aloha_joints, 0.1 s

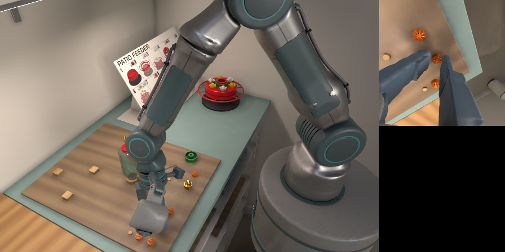R joints -35 29 122 26 35 -32, 349 301 32, -19 17 -97, -69 68 25, 21. Torso joints 180. Base. Camera 64 645 694, 39 -69 -61, -88 -48 -1
[-0.617, 0.501, 2.137, 0.445, 0.604, -0.555, 0.24, 0.180, 0.000, 0.000, 0.000]

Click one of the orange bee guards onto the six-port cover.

[-0.621, 0.524, 2.143, 0.467, 0.576, -0.576, 0.24, 0.180, 0.000, 0.000, 0.000]
